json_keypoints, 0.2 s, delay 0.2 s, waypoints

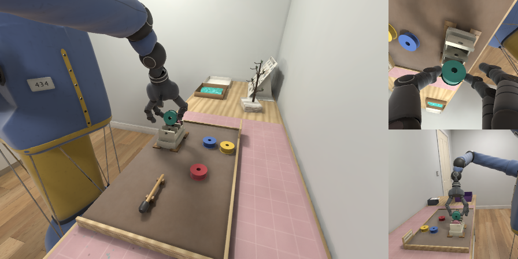R 490 227 142, -13 39 -91, -87 -49 -9, 66, tips 0 -37 178, 15 68 178, -15 36 180. Camera 934 -270 455, -48 73 -49, 83 56 3
{"arm": {"points": [505.6, 180.0, 251.6, 527.3, 248.2, 146.0, 452.5, 205.7, 138.5], "thumb": [0.0, -37.1, 177.9], "index": [15.2, 68.0, 178.5], "middle": [-15.2, 35.6, 180.1]}}

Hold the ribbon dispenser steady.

{"arm": {"points": [506.5, 181.4, 239.0, 520.1, 250.1, 135.3, 458.2, 215.3, 128.7], "thumb": [0.0, -29.7, 176.5], "index": [15.2, 68.3, 178.5], "middle": [-15.2, 22.0, 177.3]}}
